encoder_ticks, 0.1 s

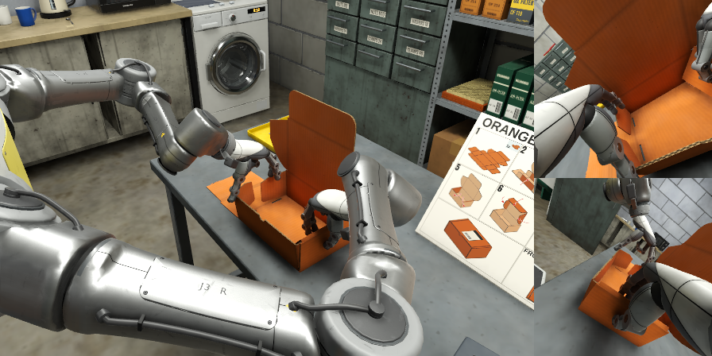R joints 59 56 -59 98 118 -56 -57, 610 -141 60, -2 22 -97, -8 97 23, 30, tips 14 26 134, 25 73 136, 7 72 136, -11 44 70. L joints 66 42 -82 127 26 -98 108, 585 66 84, 13 2 -99, -98 -17 -13, 104, tips 7 24 127, 26 -106 135, 3 -105 135, -11 -43 71. Torso joints 671. Base. Camera 155 -675 667, 44 71 -55, 84 -54 -3
2716,2685,1375,3158,3391,1413,1399,30,14,26,134,25,73,136,7,72,136,-11,44,70,2803,2526,1115,3491,2348,933,3273,104,7,24,127,26,-106,135,3,-105,135,-11,-43,71,671,0,0,2048

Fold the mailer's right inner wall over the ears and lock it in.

2717,2684,1375,3155,3391,1411,1398,28,14,28,134,25,73,136,7,70,135,-11,44,70,2798,2527,1119,3483,2361,947,3269,102,10,8,134,26,-106,135,1,-113,135,-11,-43,72,670,0,0,2048
